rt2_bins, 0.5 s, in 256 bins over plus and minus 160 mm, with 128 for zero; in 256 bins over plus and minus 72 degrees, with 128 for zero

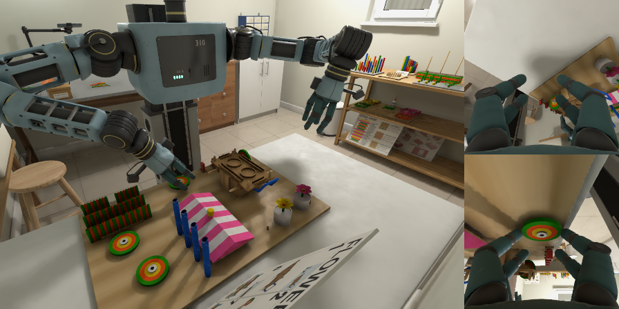R 300 -149 34, 1 59 -81, -100 2 0, 55, tips 18 -35 131, 19 36 131, -19 30 131, -19 -30 131. L 453 211 160, -19 -18 -97, 70 -72 0, 45, tips 18 31 131, 19 -31 131, -19 -31 131, -19 31 131. Base. Camera 829 -360 429, -69 51 -51, 59 80 0

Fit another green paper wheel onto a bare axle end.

0 128 128 128 128 128 128 163 128 126 128 128 132 128 128 128 128 128 128 128 120 112 132 126 132 126 103 128 138 128 128 118 128 128 118 128 128 137 128 128 128 128
